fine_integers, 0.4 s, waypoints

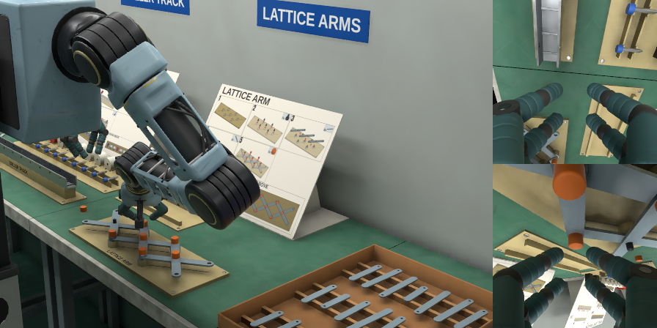R 303 49 70, 43 57 -71, -79 61 1, 22, tips 18 -19 131, 19 19 131, -19 19 131, -19 -19 131. L 328 335 131, 2 -14 -99, 100 9 0, 23, tips 19 20 131, 19 -20 131, -19 -20 132, -19 20 131. Base. Camera -491 -1167 662, 63 70 -32, 74 -67 1
30286,4875,6978,-10545,21576,4521,2163,1839,-1878,13135,1857,1905,13105,-1857,1916,13081,-1857,-1884,13091,32763,33513,13088,20483,22349,-1385,2344,1869,1983,13121,1857,-1981,13135,-1857,-2046,13167,-1857,2013,13125,0,0,0

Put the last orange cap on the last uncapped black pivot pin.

30555,328,9222,-10859,22190,4149,2433,1839,-1969,13129,1857,1956,13122,-1857,1945,13076,-1857,-2048,13088,31423,31133,10572,19098,23792,-1145,2167,1869,1955,13142,1857,-1928,13138,-1857,-1993,13170,-1857,1959,13128,-10,2,0
